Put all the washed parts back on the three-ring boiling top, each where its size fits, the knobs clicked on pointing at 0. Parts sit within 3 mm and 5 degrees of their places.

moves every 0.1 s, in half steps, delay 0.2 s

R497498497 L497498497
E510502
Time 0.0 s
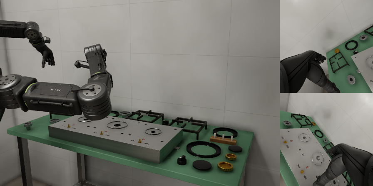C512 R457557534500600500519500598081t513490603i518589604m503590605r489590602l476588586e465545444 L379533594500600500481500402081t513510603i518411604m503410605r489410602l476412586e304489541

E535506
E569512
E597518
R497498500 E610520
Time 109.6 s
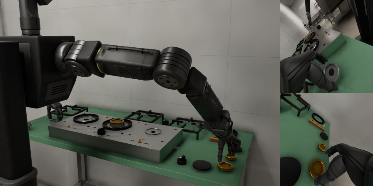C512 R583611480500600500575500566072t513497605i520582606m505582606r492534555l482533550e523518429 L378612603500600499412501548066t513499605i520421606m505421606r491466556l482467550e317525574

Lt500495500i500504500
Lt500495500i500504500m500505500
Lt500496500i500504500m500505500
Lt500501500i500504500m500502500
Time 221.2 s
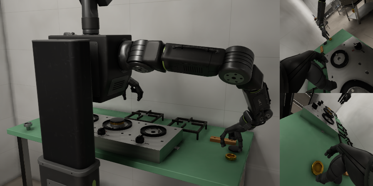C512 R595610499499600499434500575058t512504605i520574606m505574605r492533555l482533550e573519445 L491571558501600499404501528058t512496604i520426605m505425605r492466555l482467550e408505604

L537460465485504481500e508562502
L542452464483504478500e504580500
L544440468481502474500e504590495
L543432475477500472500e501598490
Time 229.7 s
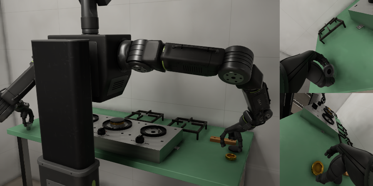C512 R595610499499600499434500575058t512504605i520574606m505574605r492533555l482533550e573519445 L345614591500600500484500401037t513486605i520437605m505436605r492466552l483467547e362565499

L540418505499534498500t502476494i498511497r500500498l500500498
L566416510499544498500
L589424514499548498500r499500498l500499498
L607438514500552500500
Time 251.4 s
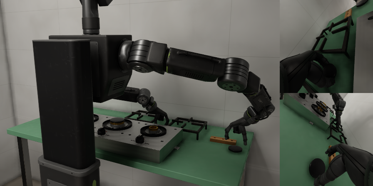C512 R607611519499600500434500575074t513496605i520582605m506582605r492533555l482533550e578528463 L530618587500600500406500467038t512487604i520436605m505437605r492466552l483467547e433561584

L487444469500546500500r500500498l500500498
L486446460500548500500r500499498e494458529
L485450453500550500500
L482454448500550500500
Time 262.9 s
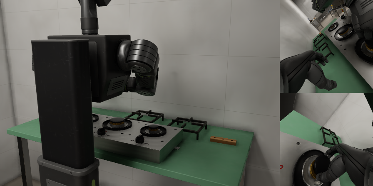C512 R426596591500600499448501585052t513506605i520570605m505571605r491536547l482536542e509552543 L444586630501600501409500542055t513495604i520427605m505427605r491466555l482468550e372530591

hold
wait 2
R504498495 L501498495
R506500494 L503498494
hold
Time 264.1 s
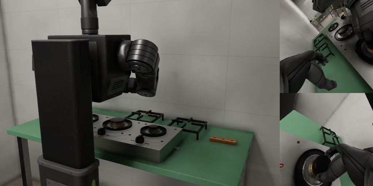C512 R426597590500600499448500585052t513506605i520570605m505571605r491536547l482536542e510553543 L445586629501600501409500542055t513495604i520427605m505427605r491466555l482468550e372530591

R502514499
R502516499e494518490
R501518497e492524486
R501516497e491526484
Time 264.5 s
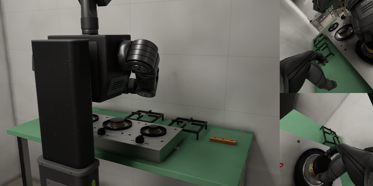C512 R426598590500600499448500585052t513506605i520570605m505571605r491536547l482536542e509553543 L445586629501600501409501542055t513495604i520427605m505427605r491466555l482468550e372530591

R501512497
hold
hold
hold
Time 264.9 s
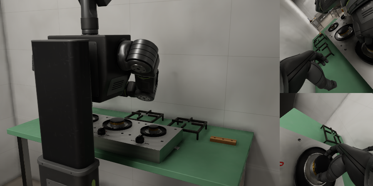C512 R426601590500600499448500585052t513506605i520570605m505571605r491536547l482536542e508557541 L445586629501600501409501542055t513495604i520427605m505427605r491466555l482468550e372530591

R501498497t501519498i499491499m499491498
Rt500506500i500497500m500497500
Rt500499500i500501500m500501500
Rt500499500i500501500
Rt500499500i500502500m500502500
Rt500498500i500503500m500502500
Rt500495500i500507500m500506500r500499501l500499501
Rt500494500i500507500m500507500l501497502
Rt500497500r500500504l500499503
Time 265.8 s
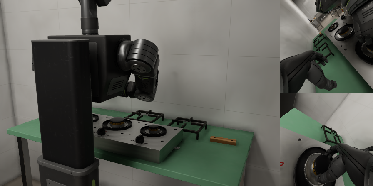C512 R426601590500600499448500585059t513502605i520573605m505574605r491536547l482536542e508557540 L445586629501600501409501542055t513495604i520427605m505427605r491466555l482468550e372530591

Rr500499504l501498503
R501494497t500503500i499498500m500497500r500499507l500499506 L503498498t500497500i500503500m500503500
R503478498t500508500i499492500m500491500 L520504498t500491500i500508500m500508500
R512462497500498500500t500512500i500489500m500488500 L542510497500502500500t500488500i500512500m500512500
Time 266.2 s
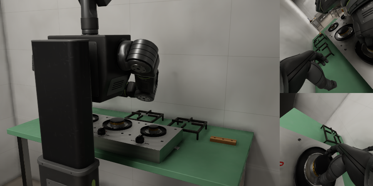C512 R426601590500600499448500585069t513498605i520579605m505580605r491534551l482533546e508557540 L445586629501600500409501542055t513495604i520427605m505427605r491466555l482468550e372530591

R542460501500492500500t500511500i500489500m500488500 L571518496t500488500i500512500m500511500e556514525
R578468504500488500500t500511500i500489500m500488500 L596524498500504500500t500497500i499502500m500502500
R613484509500482500500t500511500i500490500m500495500 L615530499501506502500t500490498i499505499m500505498r500500498l501499499
R638496511500480500500i500495500m500495500 L628534498501506502500t500498500i500502500m500502500r501500500l501500500
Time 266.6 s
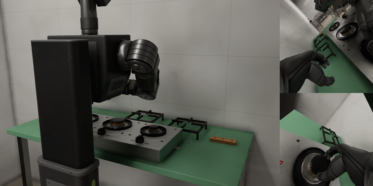C512 R429596591500600499446500584045t513510605i520568606m505567605r491534555l482532550e511556541 L451588630501600500409501542031t513483605i520439606m505439605r491466555l482468550e376532593

R649504511500478500500t500503500i500496500m500496500 L634536497500506500500t500497499i500504499m500503499
R652506512500476500500t500499500i500499500m500499500 L634536497502506499500t501490498i500507499m500506499r500500499l500500499
R652508512500476500500t500506499i500495499m500497499l501501499 L624534495502506499500t500498500i500501500m500501500r499500500l500500501
R652508512500476500500t499502500i500499500m500499500l501500500e601466456 L611530496t501491498i499504499m500504499r499500499l500500499
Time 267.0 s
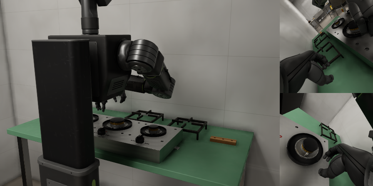C512 R450595593500600499437500578029t513518605i520560606m505560606r491534555l482532550e528554538 L471594630500600499411500546024t513479604i520442605m505442605r492466555l482467550e392536599

R654508511500478500500t500507499i500496499m500496499e591466454 L588522496502504499500t499506502i500496501m500497501r500500501l500500501
R654508511500478500500t500499500i500501500m500500501e582464455 L564516495
R654508511500478500500m500501500 L539508496
R652508512500478500500m500501500
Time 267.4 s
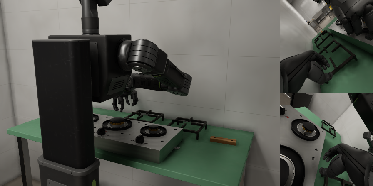C512 R475597596500600499427500569022t513522604i520557605m505557605r491534555l482533550e545549531 L488599631500600500412500548018t513475604i519444605m505444604r492466555l482467550e411540600

R652508512500476500500
R650508513500476500500
R642508511502478499500
R628508510502480499500
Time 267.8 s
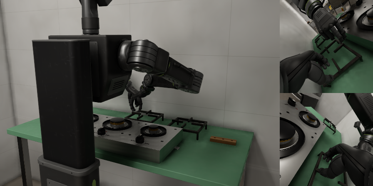C512 R499599598500600499419500559026t513520604i520558605m505558605r491534555l482532550e556545524 L492600631501600500412500548025t512479605i520442605m505442605r492466555l482467550e416541599

R601506507502484499500
R574504504500488500500
R544502500
hold
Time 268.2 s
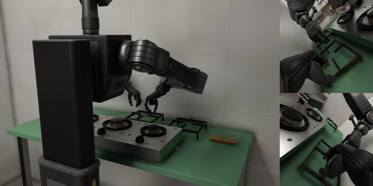C512 R519600601500600500414500550026t513520604i520558605m505558605r491534555l482532550e559545521 L492600631501600500412500548025t512479605i520442605m505442605r492466555l482467550e416541599

hold
hold
R499498498
hold
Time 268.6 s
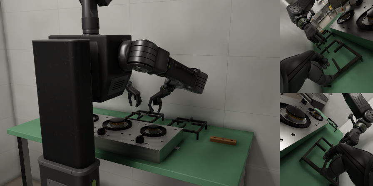C512 R523600601500600499413500549026t513520604i520558605m505558605r491534555l482532550e559545520 L492600631501600500412500548025t512479605i520442605m505442605r492466555l482467550e416541599

hold
hold
hold
R497498499 L497498499
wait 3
R498498497
hold
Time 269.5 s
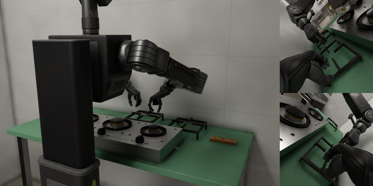C512 R522600601500600499413500549026t513520604i520558605m505558605r491534555l482532550e559544521 L492600631501600500412500548025t512479605i520442605m505442605r492466555l482467550e416541599

hold
R501510497502500499500 L501510497
R501522497 L501524497499500503500
R501534497 L501534497
R499540498 L499540498
R499542498 L499542498500500500500
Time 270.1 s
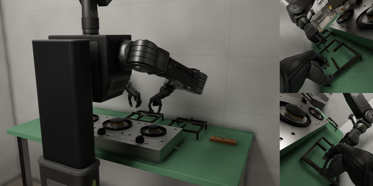C512 R522602601500600500413500549026t513520604i520558605m505558605r491534555l482532550e559545521 L492602631500600500412500548025t512479605i520442605m505442605r492466555l482467550e417541599

R498542497t500503500i500498500m500498500 L499542498t500495500i500503500m500502500
R498538497t500505500i500496500m500496500 L499538498t500493500i500505500m500504500e525512491
R498532497m500496500 L500534496t500493500i500506500m500504500
R499522498t500504500i500496500m500495500 L498522497t500494500i500506500m500504501
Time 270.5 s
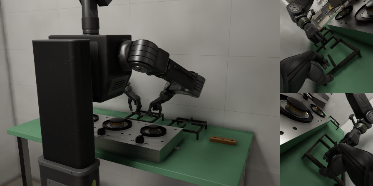C512 R522608601500600500413500549025t513521604i520558605m505558605r491534555l482532550e556548521 L492608631500600500412500548024t512479605i520442605m505442605r492466555l482467550e420544598

Rt500504500i500496500m500495500 L498512497t500494500i500506500m500504501
Ri500496500m500495500 Lt500494500i500506500m500505500
Rt500504500i500496500m500495500 Lt500494499i500506499m500506499
Rt500504500i500496500m500495500 Lt500499499i500501499m500506499
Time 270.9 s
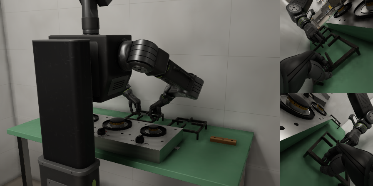C512 R522613601500600500413500549013t513527604i520552605m505552605r491534555l482532550e555550521 L492613631500600500412500548009t512470605i520450606m505448606r492466555l482467550e422546597

Rt500504500i500496500m500495500 Lt501492498i499505499m500502499
Rt500499500i500495500m500501500 Lt502484494i498508497m500505497r500500498l500500498
Rt500505498i499498499m500497498 Lt503476490i498512496m500509495l501500498
Rt501514495i498495497m499493496r500500498l500500498 Lt503475489i498513495m499511495r500500497
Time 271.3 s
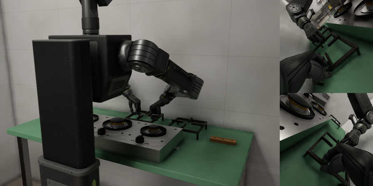C512 R522613601500600500413500549008t513529605i520549606m505548606r491534555l482532550e555550521 L492613631500600500412500548006t512470605i520451606m505450606r492466555l482467550e422546597

Rt502522491i498492496m499489495 Ll501500498
Rt502522491i498490496m499489495r500500497l501500498 Lr500500498
Rl501500498 Lm500510495r500500498l500500498
R499496498r500500498 L498496497
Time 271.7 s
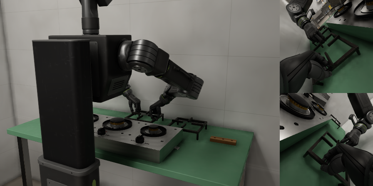C512 R522613601500600500413500549005t513530604i520548605m505548605r491534553l482532548e555550521 L492613631500600500412500548004t513468605i521451606m504451605r492466552l483467547e422546597

R499482498r500500498l500500498 L498482497r500500498l500500498
R498466497r500500498l500500498e512480500 L497464495
R495440491 L494440490i496513495r500500498l500499498
R486422480r500500498l500501498 L487420482
R475412464 L475412464
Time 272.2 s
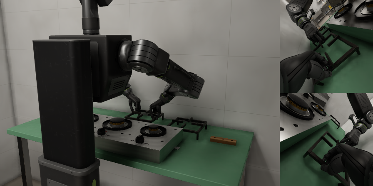C512 R522610601500600500413500549005t513530604i519548605m504548605r492534551l482533546e555550521 L492610631500600500412500548005t513468605i521451606m505451605r492466550l482467545e421545597

R463410448500498500500 L463408448r500499499l500499499
R449420432r500501498l500501499 L448422430e402464510
R442434420 L440434419e397468502
R435452411 L435452411e400472495
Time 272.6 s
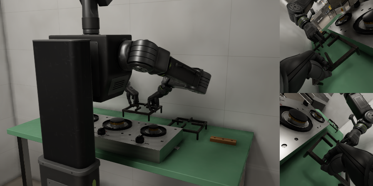C512 R519597596500600500412500548005t513530604i519548605m504548605r492534549l482534544e561544517 L488597626500600500412500548005t512468605i519451606m505451605r492466548l482466544e410540600

R432464405e529486458 L432466405r499499499e402478487
R431474404e524490461 L430476402e408482481
R428480403e519494464 L428482403e411484477
R428484403e513500467 L427486401e415484473
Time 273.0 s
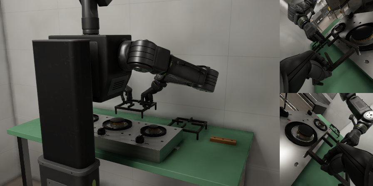C512 R509590583501600501412500548005t513530604i519548605m504548605r492534548l482534543e567541510 L479590612500600501412500548005t512468605i519451606m505451605r492465548l482465543e393535599

R428488403e509506472 L427488401e419484471
R430492402e506510474 L429492400e423484466
R431498404e501516478 L431498404e427484466
R436508412e495522484 L437510411
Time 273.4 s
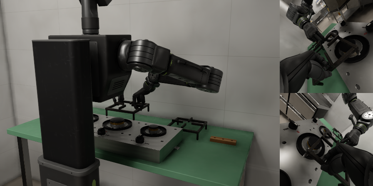C512 R500588569501600501412500548005t513530604i519548605m504548605r492534548l482534543e570540505 L469588599500600501412500548005t512468605i519451606m505451605r491464547l482465543e379532595

R444518423 L445522425
R459528445 L461530444
R476530466 L476530466
R487522482 L489522481
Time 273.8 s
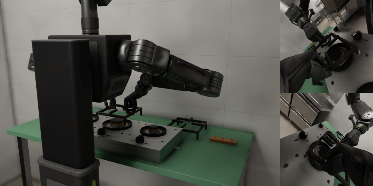C512 R489589555501600500412500548005t513530604i519548605m504548605r492534548l482534543e570544501 L459590585500600500412500548005t512468605i519451606m505451605r491464547l482465543e368530589

L495512491500500500500
hold
L500498496
hold
